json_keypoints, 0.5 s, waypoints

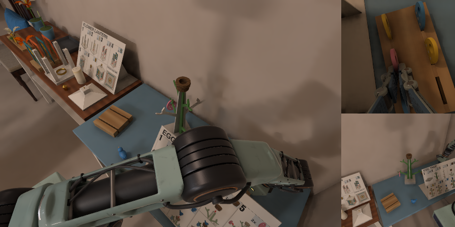R 549 -197 59, -4 43 -90, 100 10 0, 5. Base. Camera 189 -236 780, 45 47 -76, 73 -68 1
{"arm": {"points": [554.6, -248.1, 166.9, 536.9, -198.2, 58.5, 561.8, -195.7, 58.5]}, "base": [0.0, 0.0, 0.000]}

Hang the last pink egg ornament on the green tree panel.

{"arm": {"points": [564.4, -214.4, 244.2, 539.6, -169.3, 135.3, 558.7, -163.4, 135.2]}, "base": [0.0, -0.2, 0.000]}
